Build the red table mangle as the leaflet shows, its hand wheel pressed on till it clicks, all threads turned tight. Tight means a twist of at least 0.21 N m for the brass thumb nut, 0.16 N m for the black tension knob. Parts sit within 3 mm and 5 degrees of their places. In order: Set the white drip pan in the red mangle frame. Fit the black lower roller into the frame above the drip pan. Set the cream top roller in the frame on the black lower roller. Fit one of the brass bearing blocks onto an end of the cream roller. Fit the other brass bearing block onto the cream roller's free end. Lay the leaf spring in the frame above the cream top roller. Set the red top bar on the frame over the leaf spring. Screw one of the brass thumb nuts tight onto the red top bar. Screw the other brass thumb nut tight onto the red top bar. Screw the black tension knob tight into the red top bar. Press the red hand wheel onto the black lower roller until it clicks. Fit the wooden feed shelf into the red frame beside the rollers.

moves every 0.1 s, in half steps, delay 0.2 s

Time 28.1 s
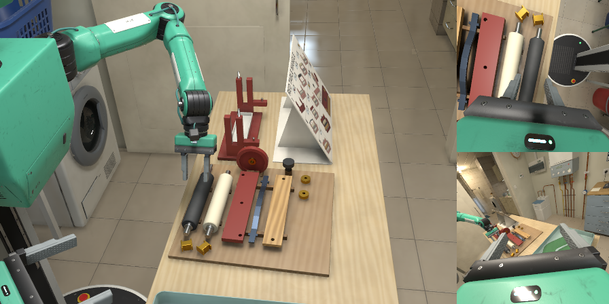C536 R442632367579516560559511420110e344697348 L464717513491592463402498519049e444641620

L498510500
L498508500
hold
hold
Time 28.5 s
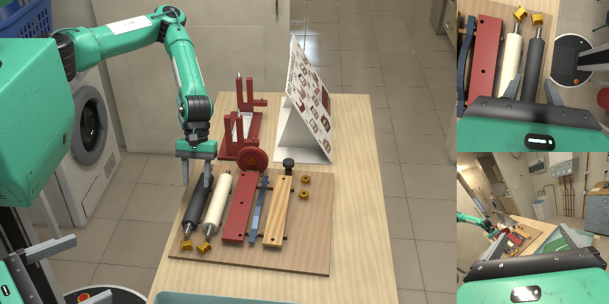C536 R442632367579516560559511420110e344697349 L464720512491592461402500521049e444643619

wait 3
L499500504
hold
hold
L498498500
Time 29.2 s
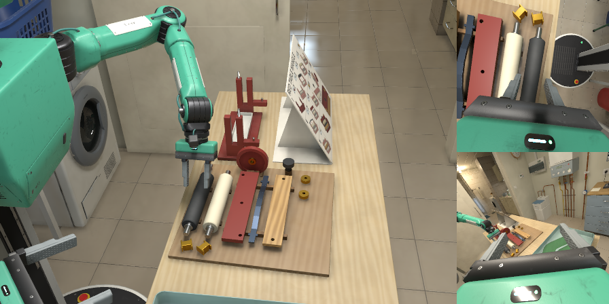C536 R442632367579516560559511420110e344697348 L464721512491592461402500521049e444643619

hold
L498500500
L498516500e507500493
L498536500
L498554502
L498562502502500498500
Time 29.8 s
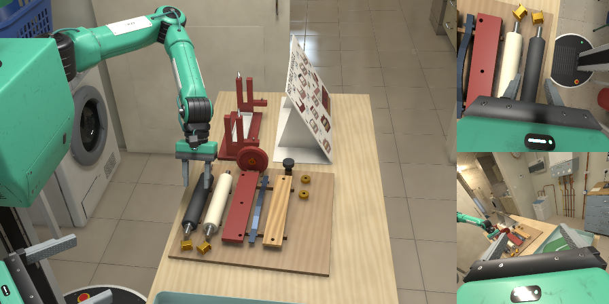C536 R442632367579516560559511420110e344697349 L464722512491592461402500521049e444643619

L498552502
L498536500
L498518500
hold
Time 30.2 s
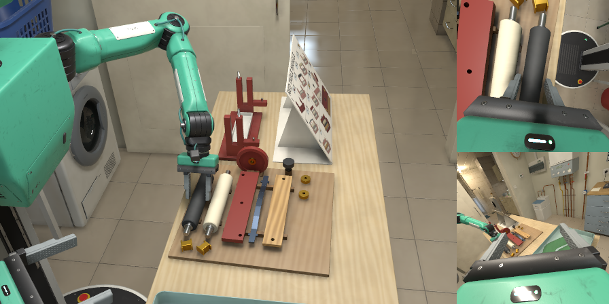C536 R442632367579516560559511420110e344697349 L464734512492592462402500521049e446648617

L498498502
L498498502500500500483
hold
hold
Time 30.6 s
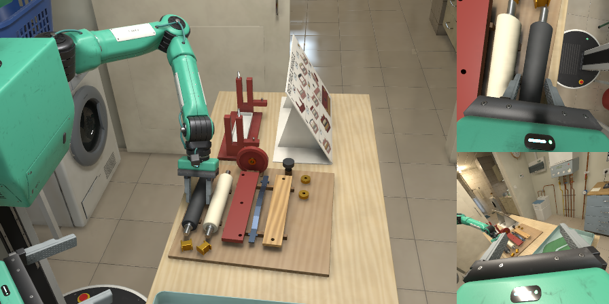C536 R442632367579516560559511420110e344697349 L464736512492592462402501521049e446649616

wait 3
L498480500
L498458502
L501424504
L498400512498500500500e482450527
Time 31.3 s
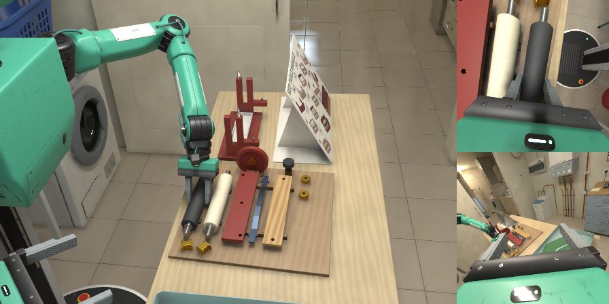C536 R442632367579516560559511420110e343697349 L464736512492592462402500521043e446649616

L501390530
L502396550
L503412572500498500500
L503426587
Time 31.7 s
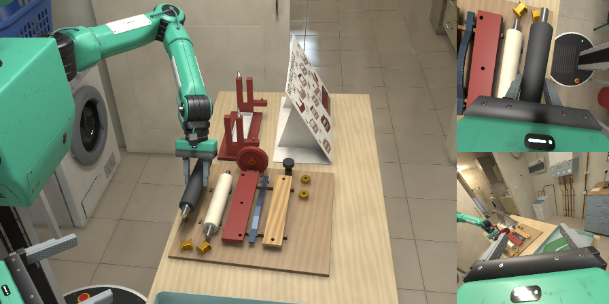C536 R442632367579516560559511420110e343697349 L464718515492592462402500521043e442640622

L503434597
L505438600498498500500
L510444602
L516448603500498500500
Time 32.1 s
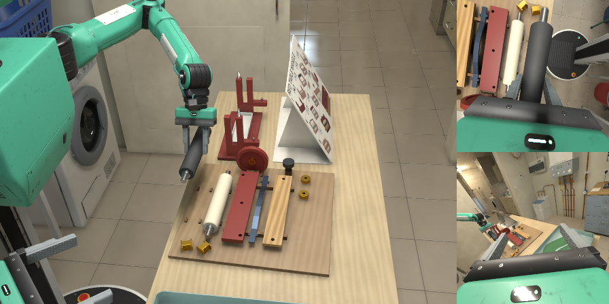C536 R442632367579516560559511420110e343697349 L465703532492592462402500521043e425634634

L522454604
L530460605500498500500
L540470603
L548478602500498498500
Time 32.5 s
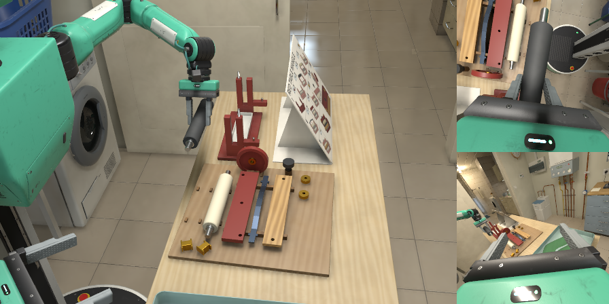C536 R442632367579516560559511420110e344697349 L468693553492592461402500520043e407632642

L554486601
L560492598502496500500
L563498594
L565500591
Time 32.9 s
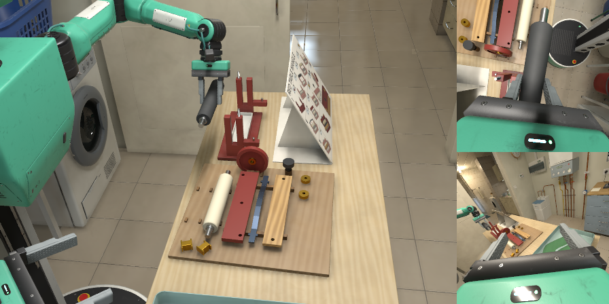C536 R442632367579516560559511420110e344697349 L477689575493592461402501519043e401632644

L562502586
Re500500498 L554502575e531494491
L539510555500498498500
L526514537
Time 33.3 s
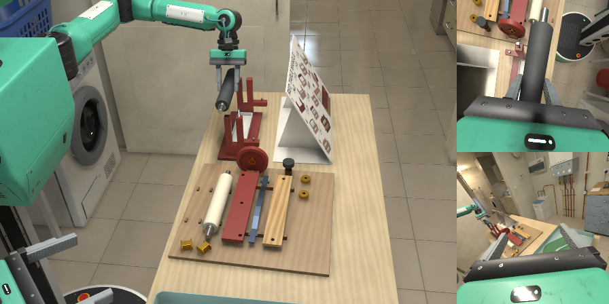C536 R442632367579516560559511420110e344697349 L491690593493592461402500518043e405632642

L513520518
L505516509
L501512504
L498506502
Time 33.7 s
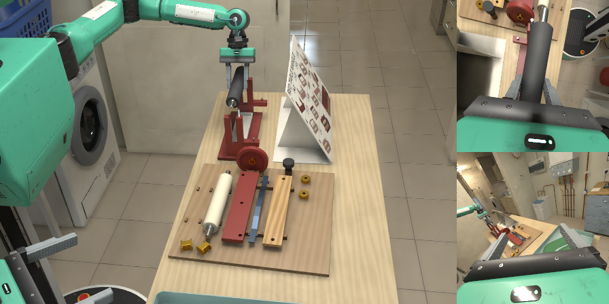C536 R442632367579516560559511420110e343697348 L497695602494592461402501517043e409632641

L498502500
L498500498
hold
hold
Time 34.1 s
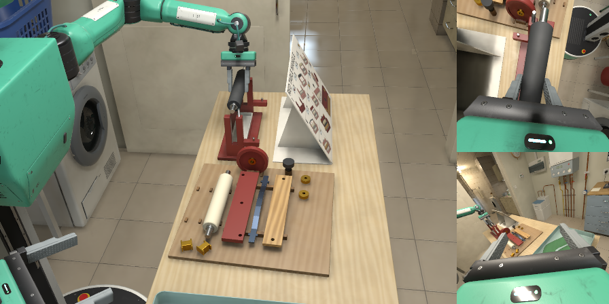C536 R442632367579516560559511420110e343697348 L498698603494592461401501517043e410632641

hold
hold
hold
L495492497
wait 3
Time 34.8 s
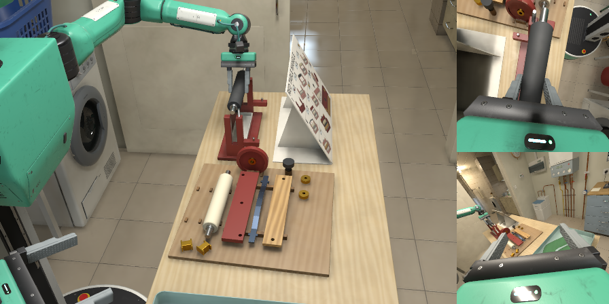C536 R442632367579516560559511420110e343697348 L498698602494592461401501517043e410632641

L498502498
L497512496
L497522496
L500528498502502500500
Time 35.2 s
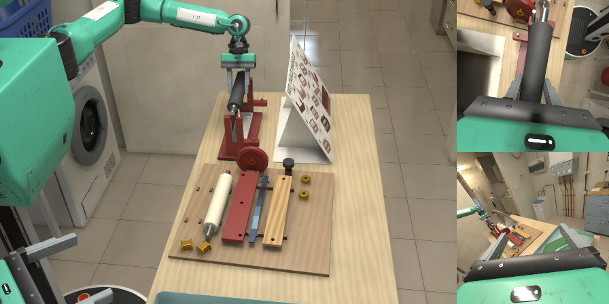C536 R442632367579516560559511420110e343697348 L497700602494592461401501517043e410633641

L498546500
L498564500500500500500
L496576501
L496574501
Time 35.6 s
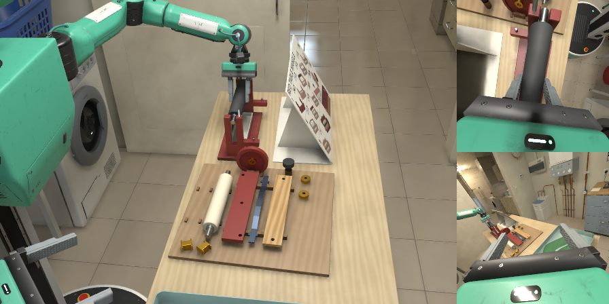C536 R442632367579516560559511420110e343697348 L498709602493592462402500518044e412634640

L496558501
L498540498
L498522498e515502494
L498510498
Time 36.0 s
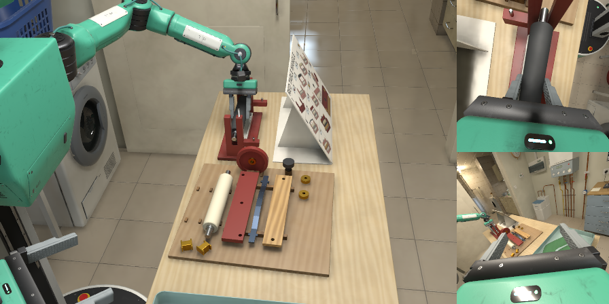C536 R442632367579516560559511420110e343697348 L498725602493592461402500517043e416637638

L498500500
hold
hold
L498496498502500500510
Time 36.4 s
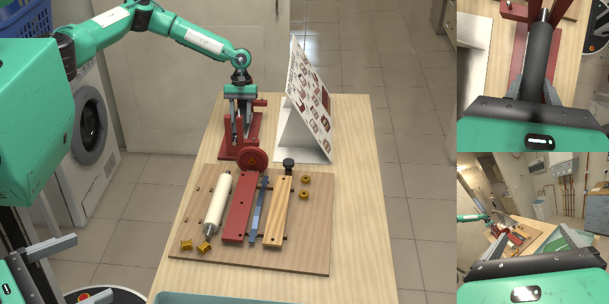C536 R442632367579516560559511420110e343697348 L498728602494592461402500518044e417638638

hold
hold
L496498501
hold
